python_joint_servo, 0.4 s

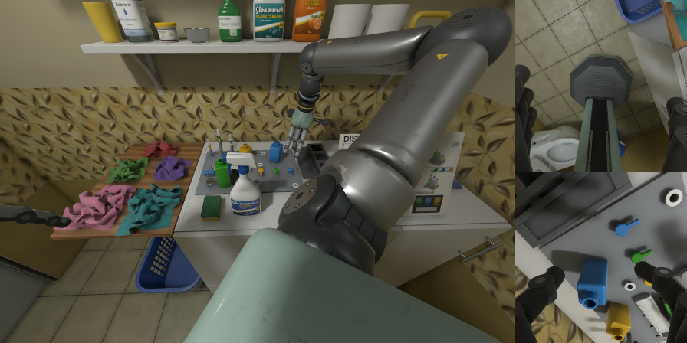R joints 34 129 -49 102 -70 25 -14, 252 -692 1013, 7 -8 -99, -10 99 -9, 69, tips 0 -46 145, 23 103 129, 0 41 147, -23 102 129. L joints 143 10 -117 96 -69 50 -98, 485 29 1132, 0 0 -100, 0 -100 0, 126, tips 0 76 145, 23 -74 147, 0 -74 147, -23 -74 147. Torso joints 673. Base. Head -61 42. Camera 94 -76 1405, 36 -64 -68, -87 -49 0
right.servo_j([0.588, 2.243, -0.850, 1.780, -1.214, 0.428, -0.237])
right.gripper.move(0.069)
right.move_thumb(0.000, -0.046, 0.145)
right.move_index(0.023, 0.103, 0.129)
right.move_middle(0.000, 0.041, 0.147)
right.move_ring(-0.023, 0.102, 0.129)
left.servo_j([2.494, 0.176, -2.047, 1.668, -1.208, 0.873, -1.710])
left.gripper.move(0.126)
left.move_thumb(0.000, 0.076, 0.145)
left.move_index(0.023, -0.074, 0.147)
left.move_middle(0.000, -0.074, 0.147)
left.move_ring(-0.023, -0.074, 0.147)
torso.move(0.673)
base.move(0.000, 0.000, 0.000)
head.move(-1.056, 0.741)

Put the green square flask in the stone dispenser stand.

right.servo_j([0.550, 2.275, -0.748, 1.870, -1.201, 0.430, -0.412])
right.gripper.move(0.064)
right.move_thumb(0.000, -0.042, 0.145)
right.move_index(0.023, 0.102, 0.130)
right.move_middle(0.000, 0.040, 0.147)
right.move_ring(-0.023, 0.103, 0.129)
